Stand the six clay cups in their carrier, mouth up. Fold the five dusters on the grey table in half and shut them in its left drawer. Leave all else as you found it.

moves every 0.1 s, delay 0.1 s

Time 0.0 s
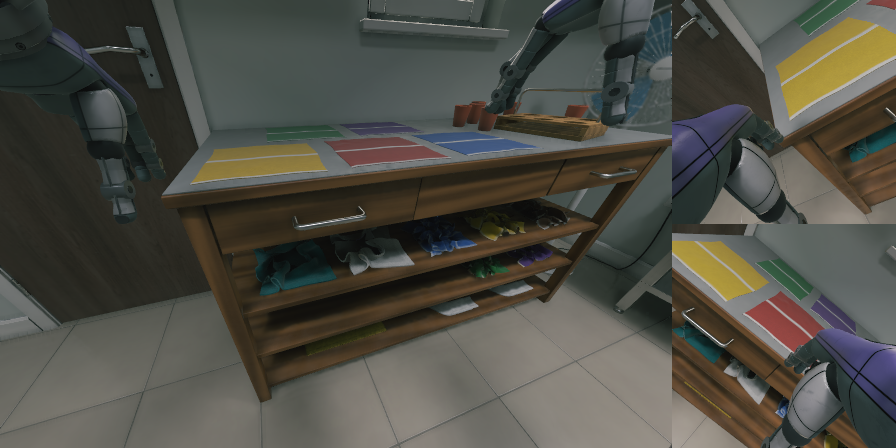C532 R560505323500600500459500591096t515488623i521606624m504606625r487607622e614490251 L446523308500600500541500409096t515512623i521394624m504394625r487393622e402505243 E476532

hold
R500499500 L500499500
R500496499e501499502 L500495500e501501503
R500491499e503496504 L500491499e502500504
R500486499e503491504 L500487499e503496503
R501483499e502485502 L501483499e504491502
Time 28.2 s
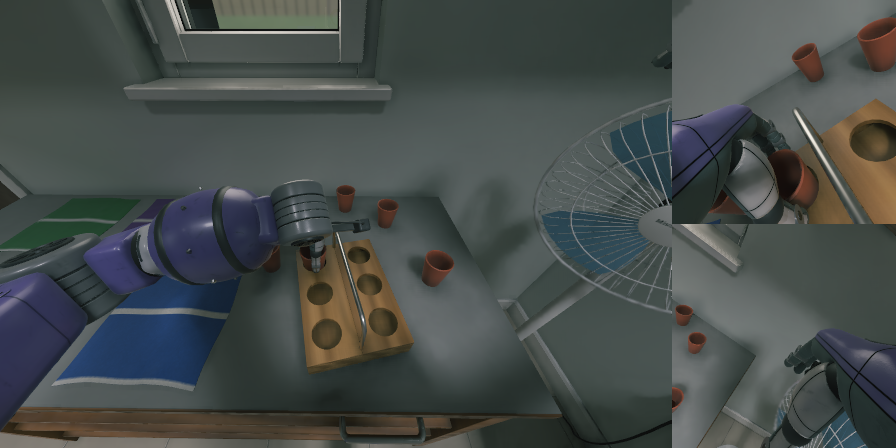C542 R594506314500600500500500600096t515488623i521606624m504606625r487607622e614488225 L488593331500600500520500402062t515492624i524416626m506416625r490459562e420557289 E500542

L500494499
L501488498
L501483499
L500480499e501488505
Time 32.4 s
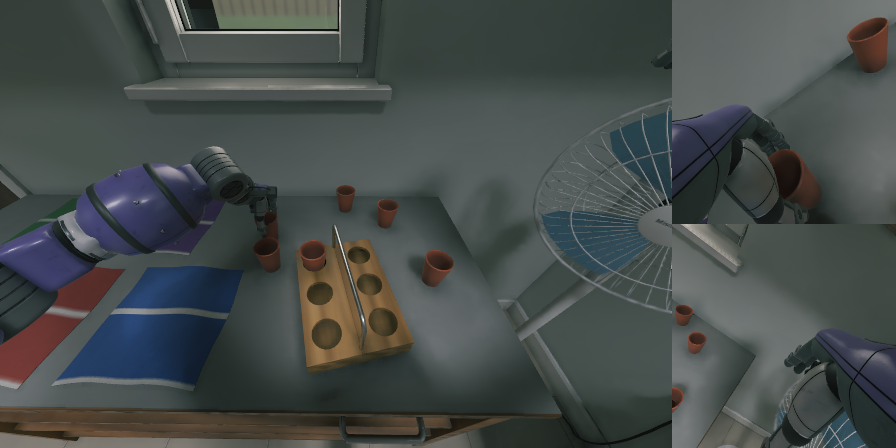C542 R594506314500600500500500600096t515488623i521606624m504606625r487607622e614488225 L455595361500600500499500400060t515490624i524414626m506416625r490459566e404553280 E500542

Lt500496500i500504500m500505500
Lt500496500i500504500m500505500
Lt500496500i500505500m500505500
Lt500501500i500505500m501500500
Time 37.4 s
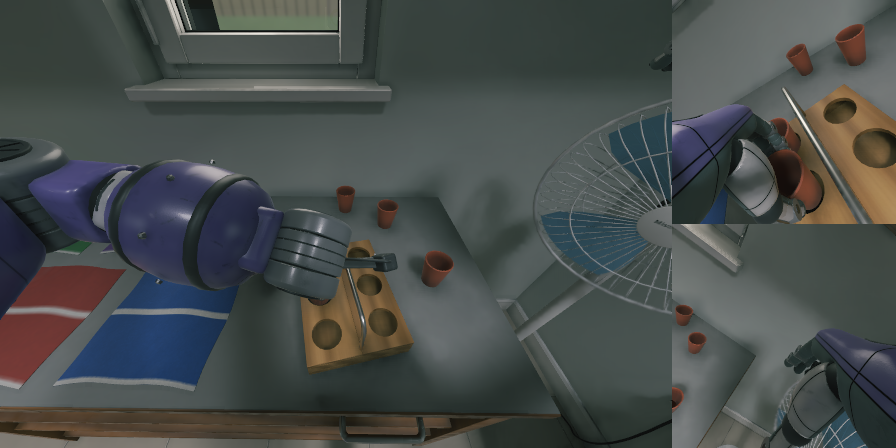C542 R594506314500600500500500600096t515488623i521606624m504606625r487607622e615488225 L492588311500600500520500402047t515485624i524424625m506423625r490457556e423531296 E500542

L500509500
L500505500
L500504500
L500504500
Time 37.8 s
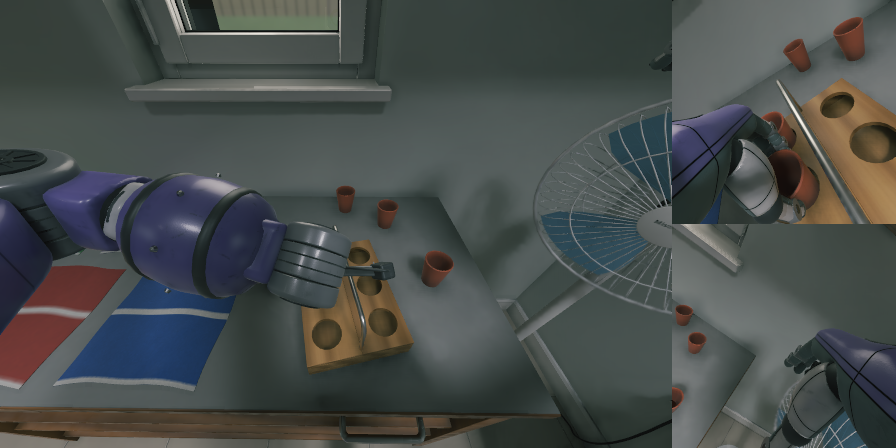C542 R594506314500600500500500600096t515488623i521606624m504606625r487607622e615488225 L492592311500600500520500402047t515485624i524424625m506423625r490457556e423533296 E500542

hold
hold
L500501500t501488499i499505499m500506499
Lt500496500i500502500m500502500
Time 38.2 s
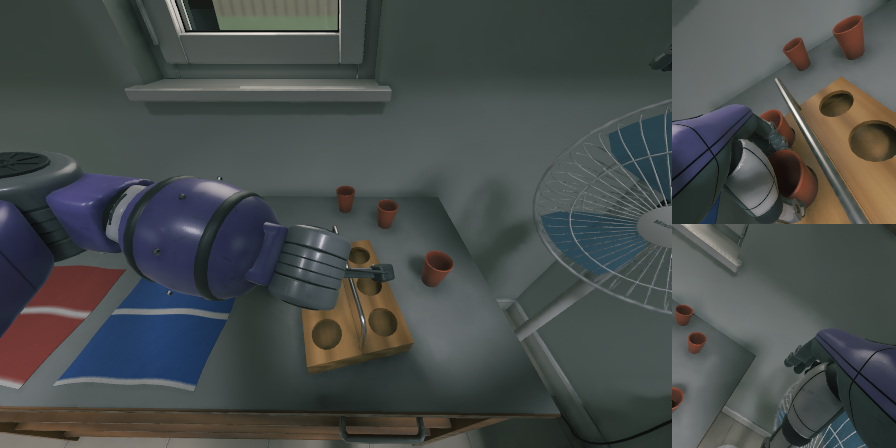C542 R594506314500600500500500600096t515488623i521606624m504606625r487607622e615488225 L492593311500600500520500402047t514485624i524424625m506423625r490457556e423534296 E500542

Lt500501500i500499500m500499500
Lt500501500i500499500m500499500
Lt500502500i500498500m500498500
Lt500502500i500497500m500497500
Lt500505500i500493500m500494500r500501502
Lt500504500m500493500r500501505
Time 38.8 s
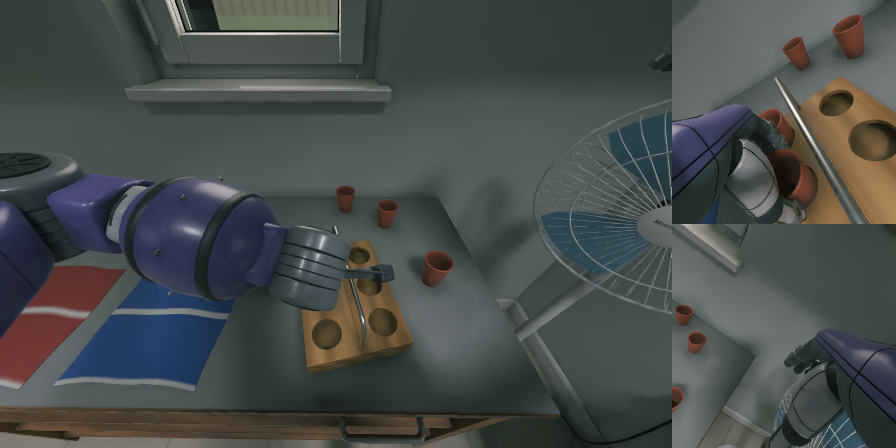C542 R594506314500600500500500600096t515488623i521606624m504606625r487607622e615488225 L492593311500600500520500402053t514488624i524420625m506420625r490457556e423534296 E500542

Lm500493500r500501505
L500500501t501500500m500494500r500501505
Lr500501505
L500496500r500501504
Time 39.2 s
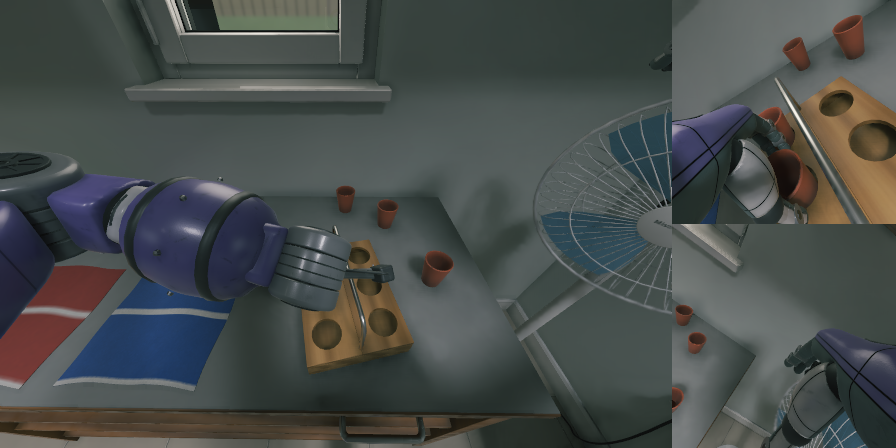C542 R594506314500600500500500600096t515488623i521606624m504606625r487607622e615488225 L492593311500600500520500402062t515491624i524416625m506413625r490458562e423534296 E500542

L500492499m500499500r500501503
L500486499m500502500e500488501
L500482499m500503500
L500479500i499500500
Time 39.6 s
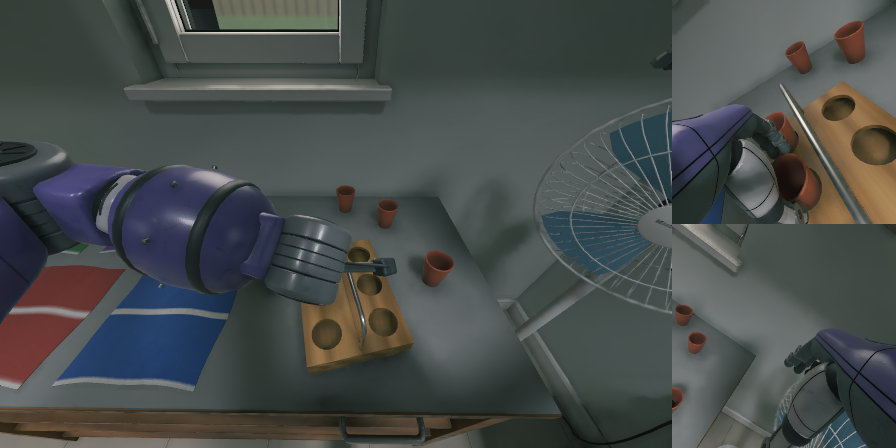C542 R594505314500600500500500600096t515488623i521606624m504606625r487607622e615488225 L492588311500600500520500402062t515491624i524415625m506413625r490460566e423531296 E500542

L500480500
L500488500m500501500
hold
hold
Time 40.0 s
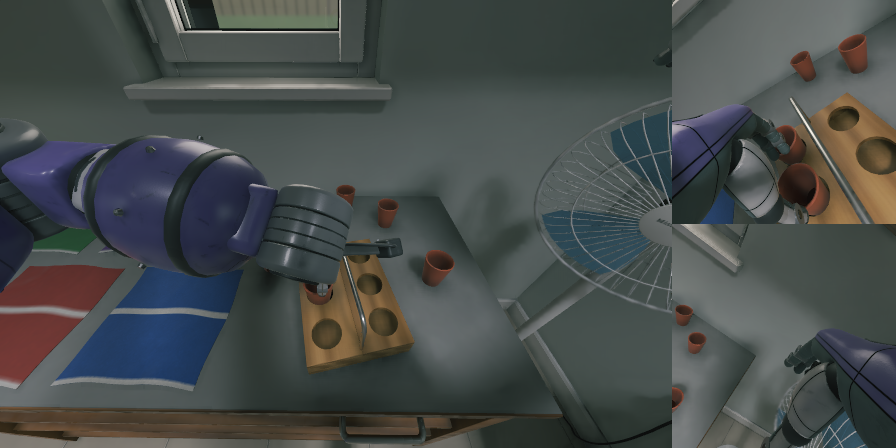C542 R594505314500600500500500600096t515488623i521606624m504606625r487607622e614488225 L492581311500600500520500402061t515491624i523415625m506415625r490460566e423526296 E500542

hold
L490496508500502500500t500503500i500497500m500498500
L480492516500504500500m500497500
L474491521500505500500t500505500i500495500m500495500
L475493520500505500500t500502500i500498500m500498500
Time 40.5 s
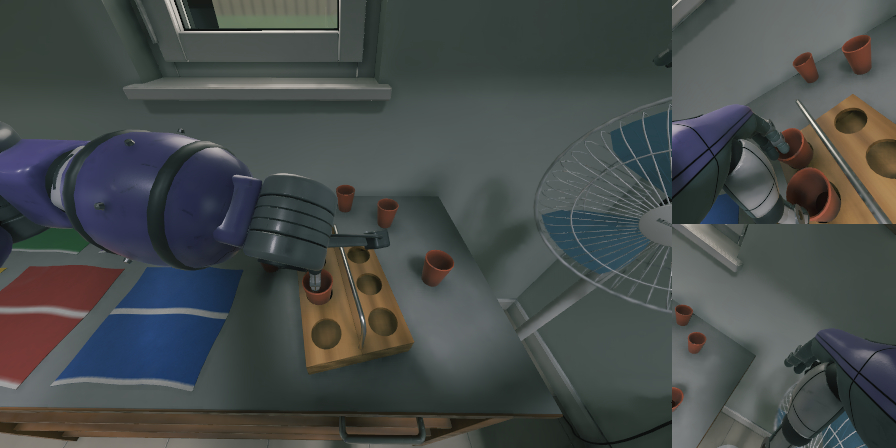C542 R594505314500600500500500600096t515488623i521606624m504606625r487607622e614488225 L488580314500600500518500402065t515493624i523413625m506413625r490460566e417525293 E500542

L475495520500505500500t500505500i500496500m500496500e472496482
L475498520500505499500e473498481
L475501520500505499500t500503500m500497500e474500481
L475504520500505500500
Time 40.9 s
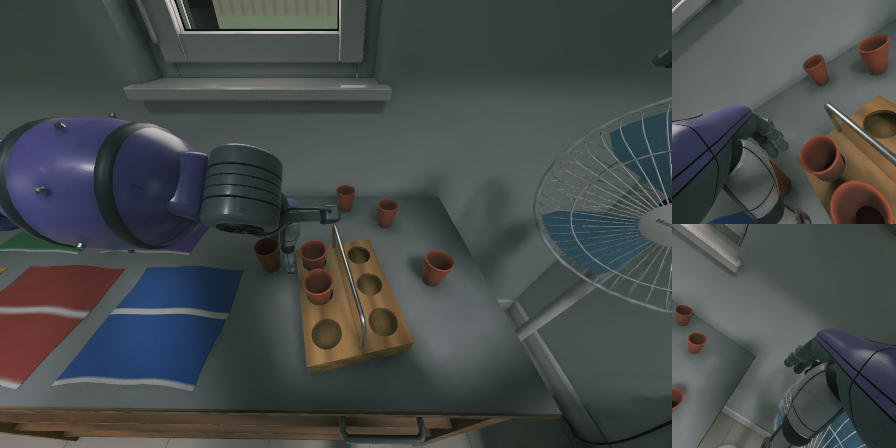C542 R594505314500600500500500600096t515488623i521606624m504606625r487607622e614488225 L478578323500600500510500401074t515498625i523409625m506409625r490460566e405524286 E500542

L475506520500505500500
L475509519500504500500
L475512519501504500500
L477513519501504500500
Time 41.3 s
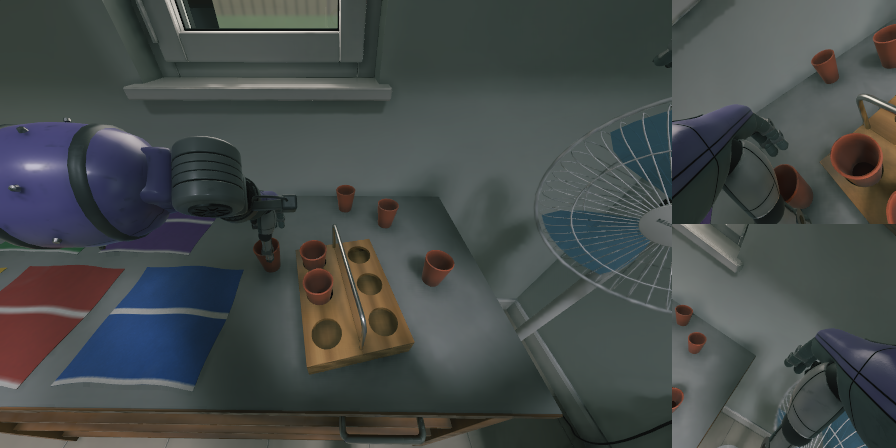C542 R594505314500600500500500600096t515488623i521606624m504606625r487607622e614488225 L467580331500600499503499400076t515499625i523408625m506408625r490460566e397526279 E500542

L485510512500503500500
hold
hold
hold
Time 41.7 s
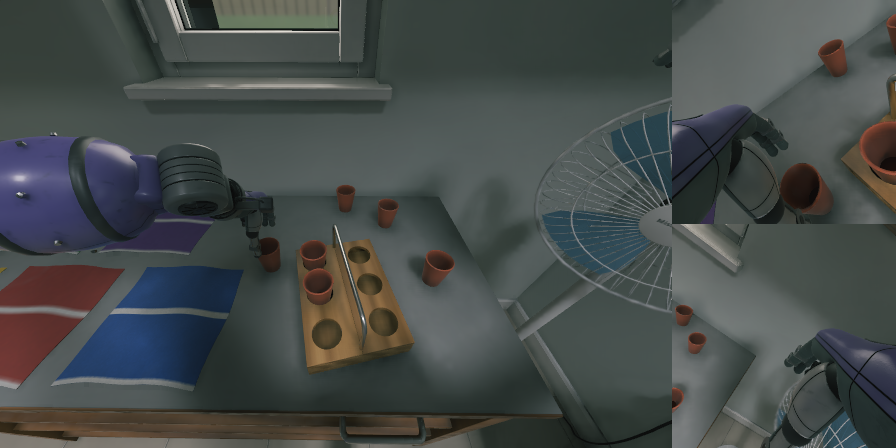C542 R594505314500600500500500600096t515488623i521606624m504606625r487607622e614488225 L461584336500600500499500400076t515499625i523408625m506408625r490460566e394529275 E500542

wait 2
Rr500499500
Ri501500500m501500500r500480501
Ri502500500m502500500r501448487
Ri502500500r502438457
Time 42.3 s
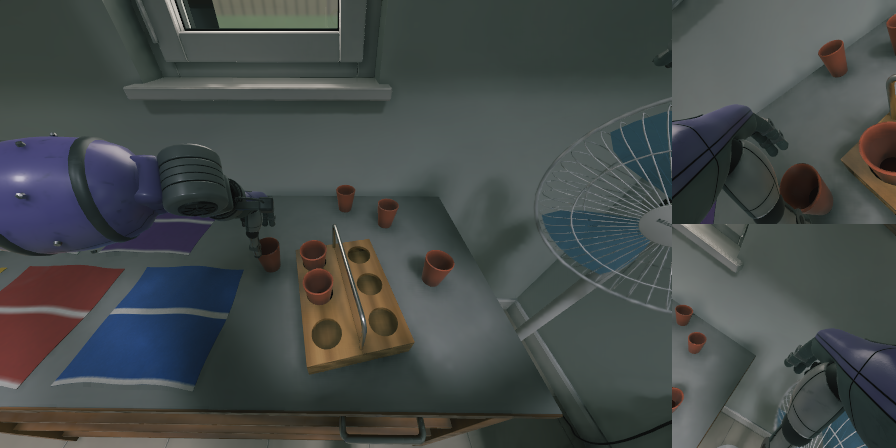C542 R594505314500600500500500600096t515488623i521606624m504606625r487601622e614488225 L461584336500600500499500400076t515499625i523408625m506408625r490460566e394529275 E500542

Rr502460448
Rr502488462
Rr501499487
Rr500500495
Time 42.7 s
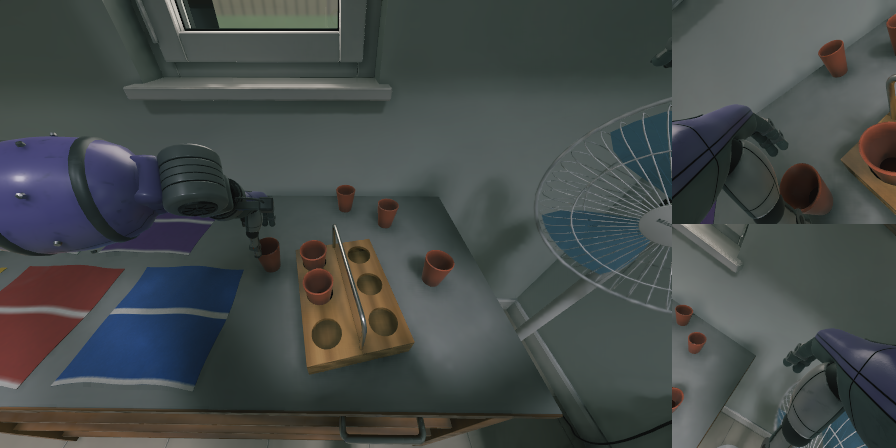C542 R594505314500600500500500600096t515488623i523606624m506606625r490540571e614488225 L461584336500600500499500400076t515499625i523408625m506408625r490460566e394529275 E500542

hold
R503503499
R509510498499502501500
R517520497498504501500
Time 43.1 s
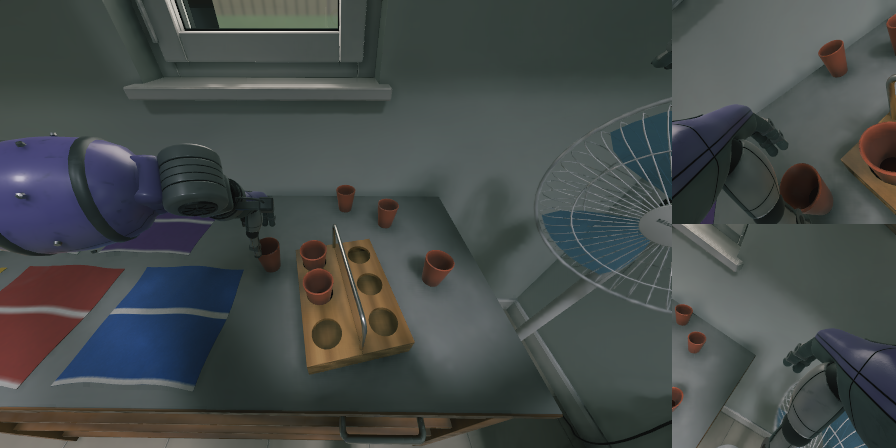C542 R595506314500600500500500600096t515488623i523606624m506606625r490540566e615488225 L461584336500600500499500400076t515499625i523408625m506408625r490460566e394529275 E500542

R523532496498506502500
R525543496497507502500
R522553497496506503500
R515562499495505503500e516546502
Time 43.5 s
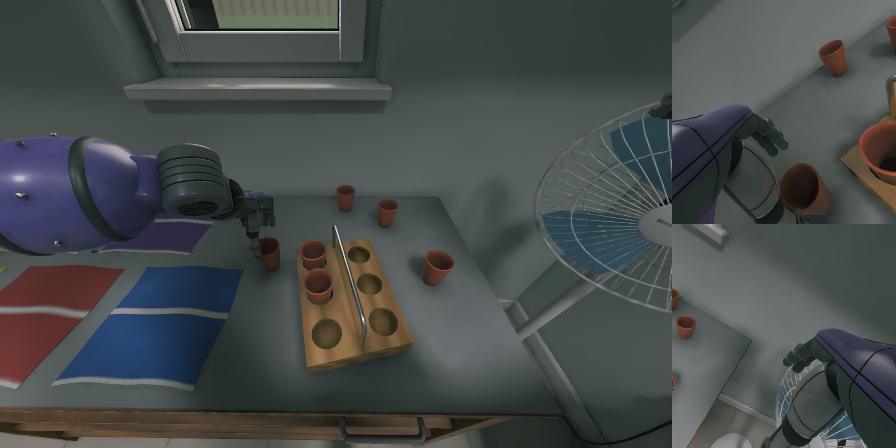C542 R604521312497600496509504600096t515488623i523606624m506606625r490540566e620499223 L461584336500600500499500400076t515499625i523408625m506408625r490460566e394529275 E500542

R503568503495502503500e514553507
R488567508496499502500e509553517
R472565514497496501500e504557523
R458559517498493500500e499554531
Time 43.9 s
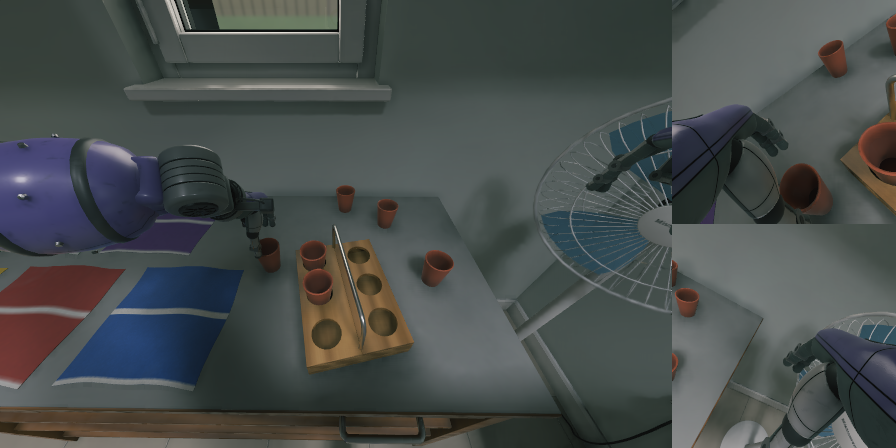C542 R603549314492599490510510599096t515488623i523606624m506606625r490540566e626521227 L461584336500600500499500400076t515499625i523408625m506408625r490460566e394529275 E500542

R445551519500490499500e493550537
R438536519503488498500e488541540
R436526517505488498500e484534540
R439517514506488498500e483526537
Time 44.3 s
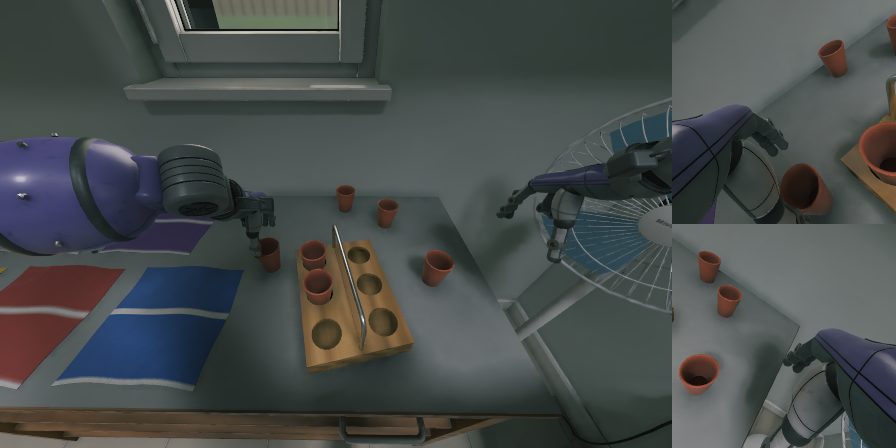C542 R580568322496599491496509599096t515488623i523606624m506606625r490540566e624541241 L461584336500600500499500400076t515499625i523408625m506408625r490460566e394529275 E500542

R445510510506489498500e483518533
R456505506505491498500e486513525
R468502504504494499500e490506518
R482501501503497500500e494503509
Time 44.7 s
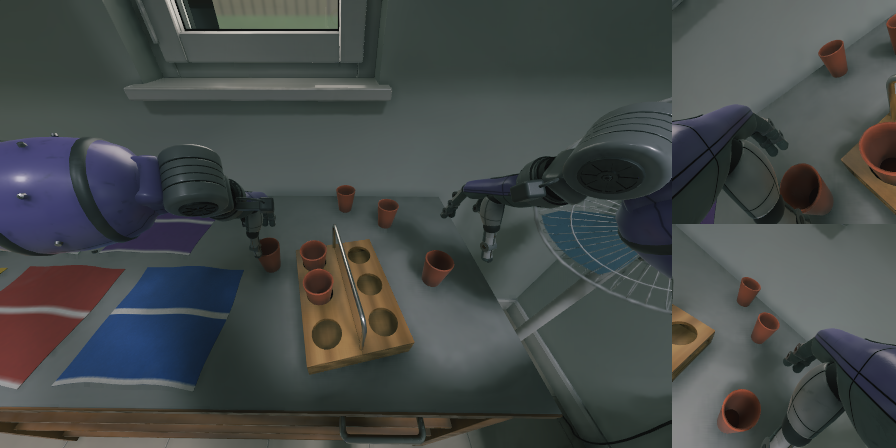C542 R559572326500600498481502598096t515488623i523606624m506606625r490540566e617550255 L461584336500600500499500400076t515499625i523408625m506408625r490460566e394529275 E500542

R494500500501499500500
hold
hold
R500501500i500498501
R500508500t500506501i500491501m500494500
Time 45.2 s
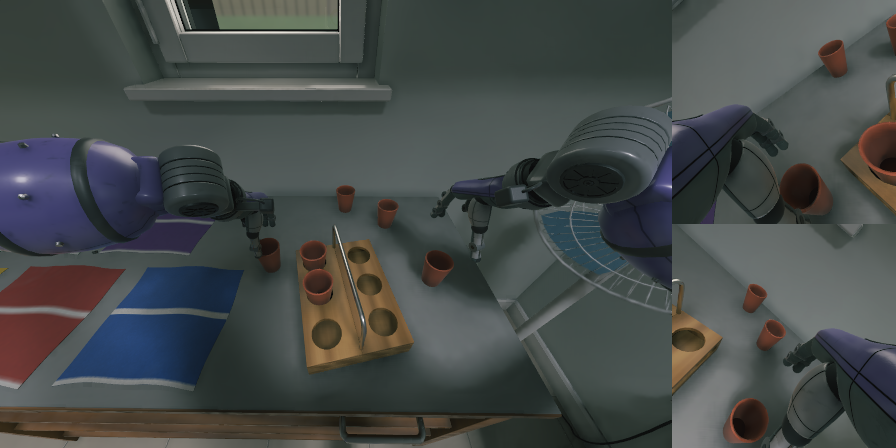C542 R556572327500600500480500598096t515488623i523606624m506606625r490540566e615551258 L461584336500600500499500400076t515499625i523408625m506408625r490460566e394529275 E500542

R500516500t500511501i500487501m500488500
R501520500t500508501i501495500m500488500
R501520500t500506500i501497500m500495500
R500520500t500503501i500499500
